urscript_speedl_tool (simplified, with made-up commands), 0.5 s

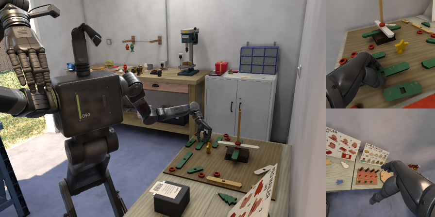R -310 136 617, 0 100 0, 60 0 -80, 96, tips 15 -12 123, 21 106 124, 4 106 125, -13 107 122, -28 104 102. L 219 715 1418, -22 87 -45, -90 0 45, 13, tips 15 -25 124, 15 -63 125, 6 -43 73, -10 -40 65, -21 -39 59. Base. Camera 739, -1 33 94, 100 4 0

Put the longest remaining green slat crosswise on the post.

right: speedl(in_tool([0.000, 0.000, 0.000, 0.00, 0.00, 0.00]), a=5)
right: rq_move(0)
right: set_thumb([0.000, 0.000, 0.000])
right: set_index([0.000, 0.000, 0.000])
right: set_middle([0.000, 0.000, 0.000])
right: set_ring([0.000, 0.000, 0.000])
right: set_little([0.000, 0.000, 0.000])
left: speedl(in_tool([0.032, -0.001, -0.034, 0.00, -0.01, -0.01]), a=5)
left: rq_move(255)
left: set_thumb([0.001, -0.010, -0.003])
left: set_index([0.000, 0.009, -0.004])
left: set_middle([0.000, -0.001, -0.008])
left: set_ring([0.000, 0.000, -0.007])
left: set_little([0.000, 0.000, -0.005])
set_base([0.000, 0.000, 0.000])
